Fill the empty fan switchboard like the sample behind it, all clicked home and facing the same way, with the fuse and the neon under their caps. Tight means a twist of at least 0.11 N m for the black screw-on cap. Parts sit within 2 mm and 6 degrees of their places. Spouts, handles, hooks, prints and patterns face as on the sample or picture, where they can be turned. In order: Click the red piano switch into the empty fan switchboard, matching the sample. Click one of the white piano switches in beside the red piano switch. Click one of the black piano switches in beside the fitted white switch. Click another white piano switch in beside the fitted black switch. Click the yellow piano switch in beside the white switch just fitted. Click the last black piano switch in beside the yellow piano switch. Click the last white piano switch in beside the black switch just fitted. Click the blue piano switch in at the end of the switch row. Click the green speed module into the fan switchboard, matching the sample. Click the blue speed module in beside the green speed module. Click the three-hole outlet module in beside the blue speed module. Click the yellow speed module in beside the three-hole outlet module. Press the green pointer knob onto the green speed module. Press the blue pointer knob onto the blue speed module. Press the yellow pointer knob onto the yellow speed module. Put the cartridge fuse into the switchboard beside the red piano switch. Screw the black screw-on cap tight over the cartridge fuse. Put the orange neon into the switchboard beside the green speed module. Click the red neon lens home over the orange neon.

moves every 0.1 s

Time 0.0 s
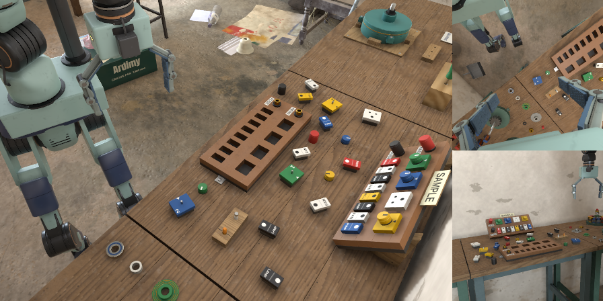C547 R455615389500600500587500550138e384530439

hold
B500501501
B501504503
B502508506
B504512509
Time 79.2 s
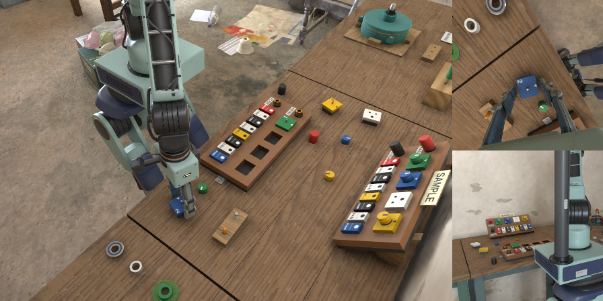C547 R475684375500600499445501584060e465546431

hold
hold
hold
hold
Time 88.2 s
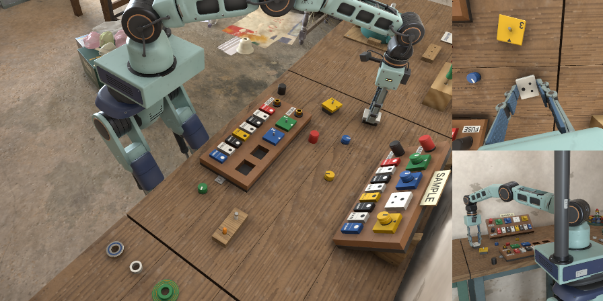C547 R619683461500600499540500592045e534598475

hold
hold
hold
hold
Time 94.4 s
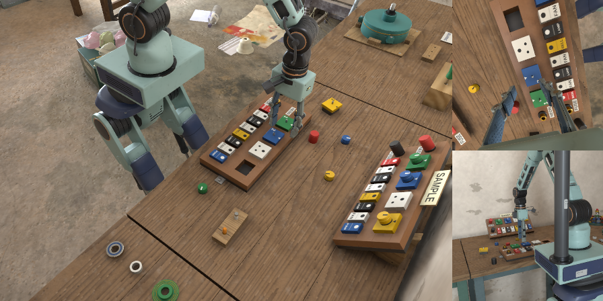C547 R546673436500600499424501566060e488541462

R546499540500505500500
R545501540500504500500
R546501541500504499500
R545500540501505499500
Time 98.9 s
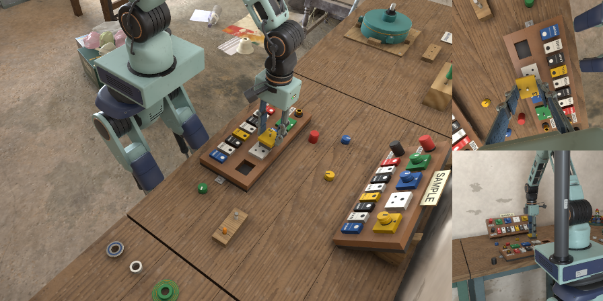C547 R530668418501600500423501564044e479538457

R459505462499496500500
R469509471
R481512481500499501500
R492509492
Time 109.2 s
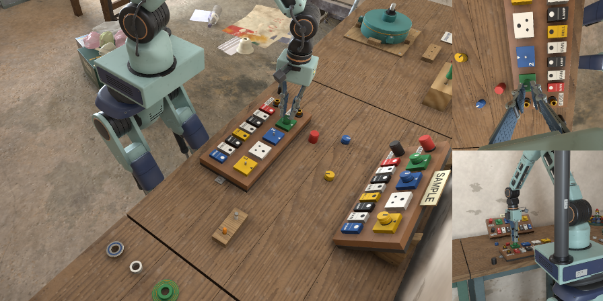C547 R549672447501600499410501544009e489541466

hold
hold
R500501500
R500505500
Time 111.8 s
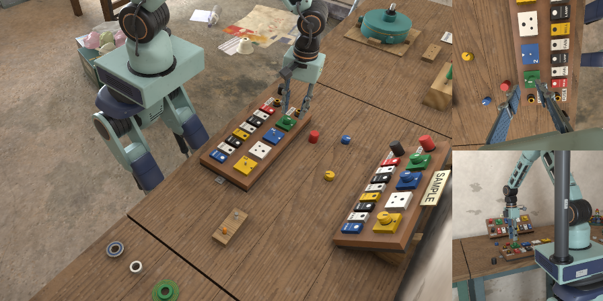C547 R554670446500600499412501547040e489541466

R549502490500508500500
R557507488500509500500
R559514487500510499500
R557519487500510499500e542541496
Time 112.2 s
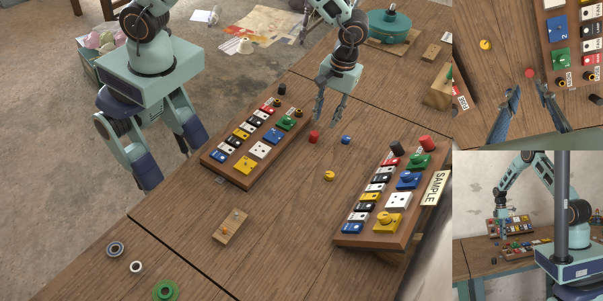C547 R578673441500600500419500559040e505554462

R553521488500509499500
R541518492499507499500
R525512494499504499500
R512505497
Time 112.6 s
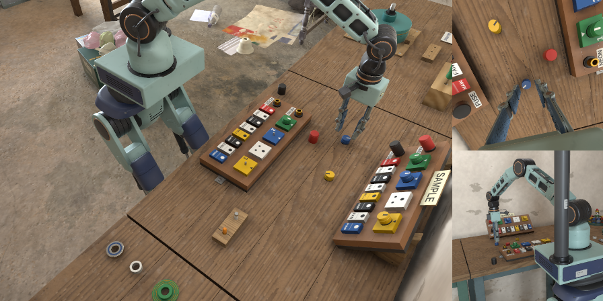C547 R593680437499600499424500565040e519570461

hold
hold
R500500500500500499500
R500501500
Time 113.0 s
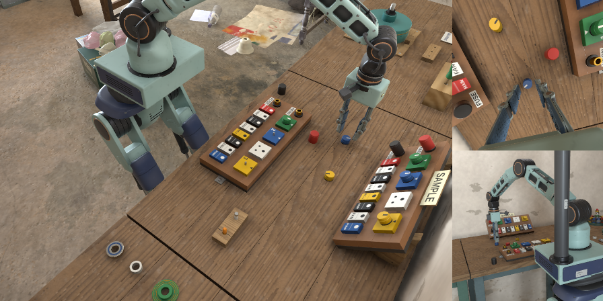C547 R594680437500600499424501565040e519570461

R500506500
R501510500
R501514500
R501513500
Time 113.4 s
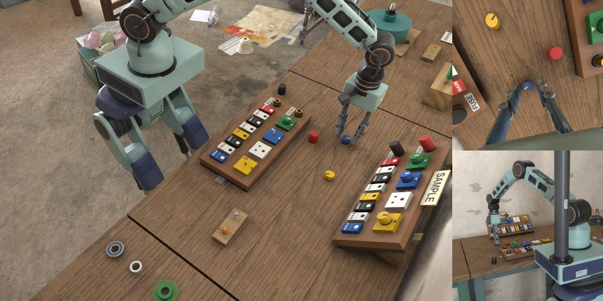C547 R594685437501600499424501565040e520572460

R500510500
R500506500
R500503500
hold
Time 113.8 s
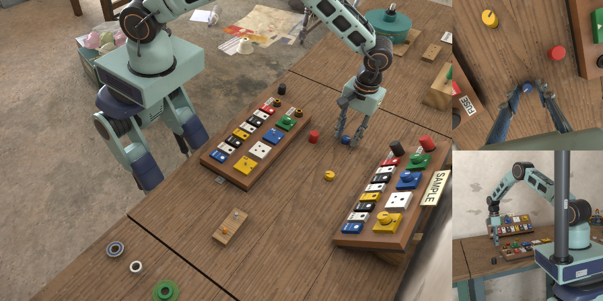C547 R594687437501600499424501565040e521573460

hold
R500500500500500500474
hold
hold
hold
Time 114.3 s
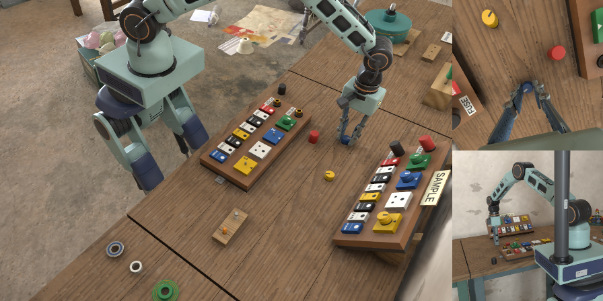C547 R594687437501600499424501565025e521573460

hold
hold
hold
hold
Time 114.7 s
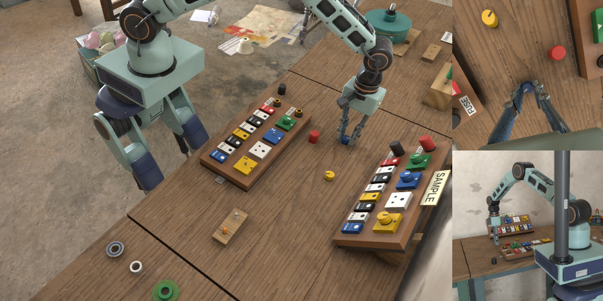C547 R594687437501600499424501565025e521573460

R493491500500502500500
R483482499500504500500
R467476497500507500500
R454476496500509500500
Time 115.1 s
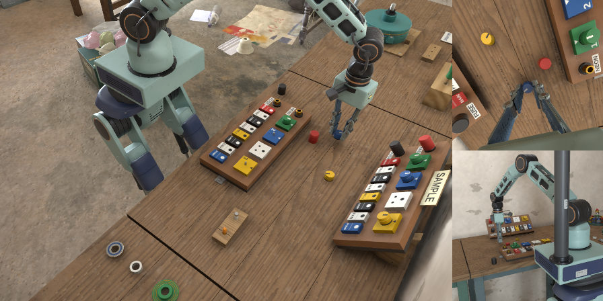C547 R584680436501600499430502571025e515565461

R445477496500511500500
R441479496501512501500
R440484495501513502500
R439489495501513502500
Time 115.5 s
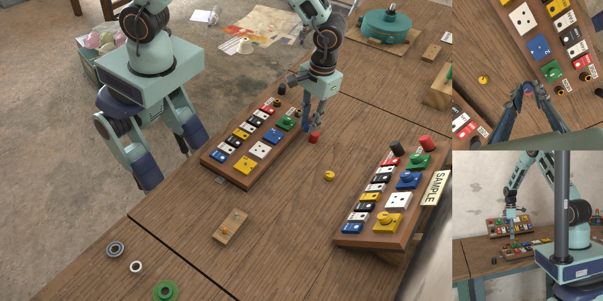C547 R559671435502600499444502583025e498547463

R443495496500512501500
R449501496500510501500
R463503497500508501500
R477504498500505501500
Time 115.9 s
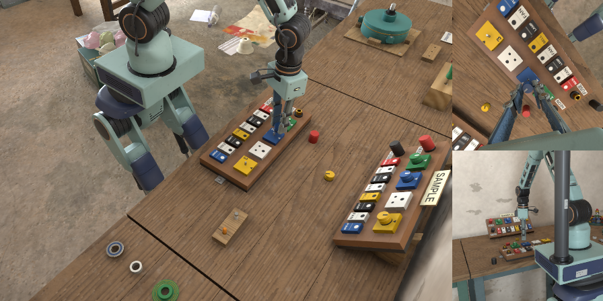C547 R539672433502600499456501590025e485539465

R489502499
hold
hold
hold
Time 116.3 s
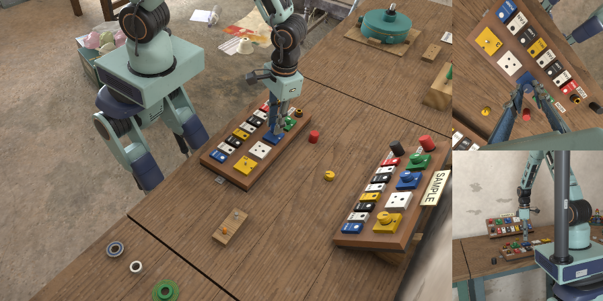C547 R538672433501600499456501590025e484539465

R500503500500501500500
R500505500
R500506500
R500506500
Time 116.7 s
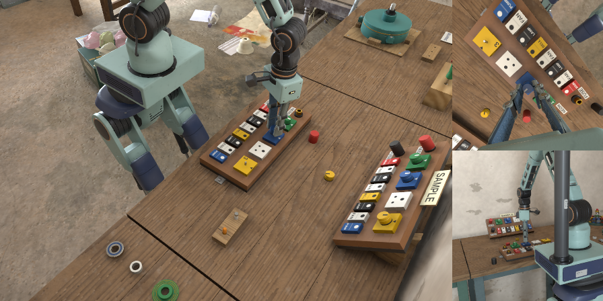C547 R538674433501600499457501590025e486540464

R500508500
R500509500
R500506500
R500503500500500500510
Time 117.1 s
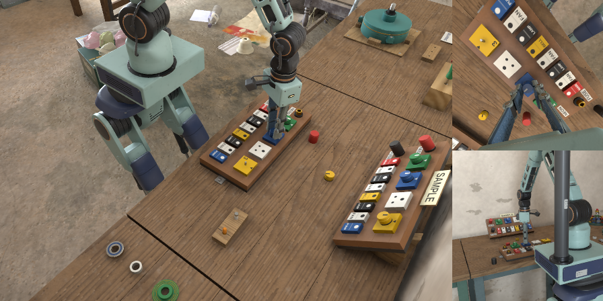C547 R538677433501600499457501590025e487541464

R500502500500500500509
hold
hold
hold
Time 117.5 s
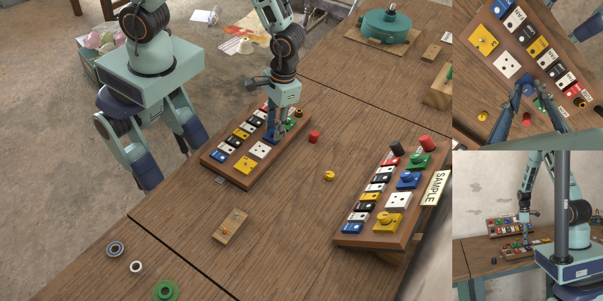C547 R538677433501600499457501590034e488541463

R500495500
R500491500
R500489500
R501491500
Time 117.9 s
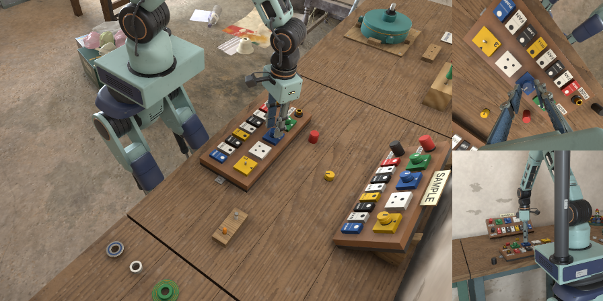C547 R538673433501600499457501590034e486540464

R501494500
R500497500
hold
hold
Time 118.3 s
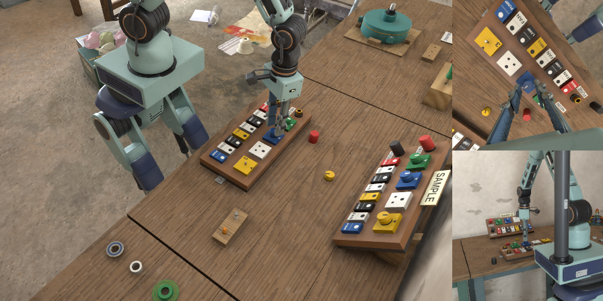C547 R538672433501600499457501590034e485539465

R500501500501500501466
hold
R500500500500500500500
hold
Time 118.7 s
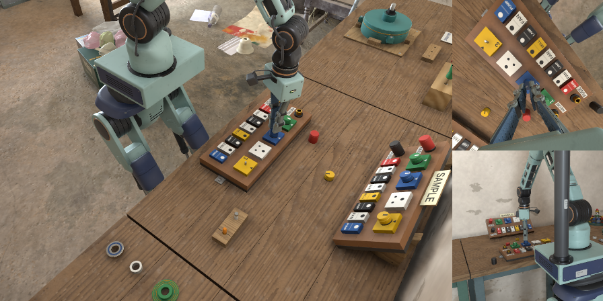C547 R538672433500600500457500590003e485539464

hold
hold
R500501500
R500505500
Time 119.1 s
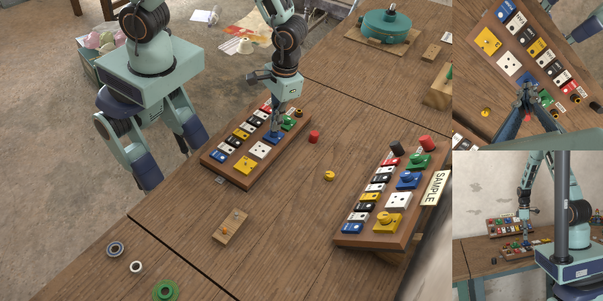C547 R538673433501600500457501590000e485539464

R500509500
R500512500
R500512500
R500516500
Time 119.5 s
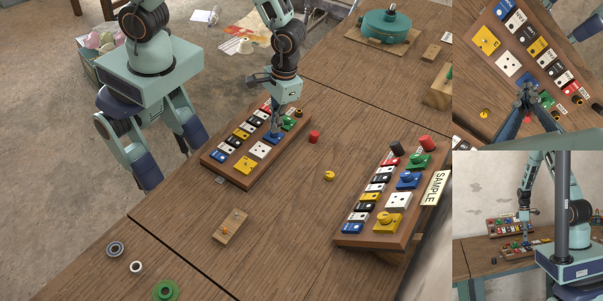C547 R538674433501600499457501590000e487540464

R499517500e511506499
hold
hold
R499511500
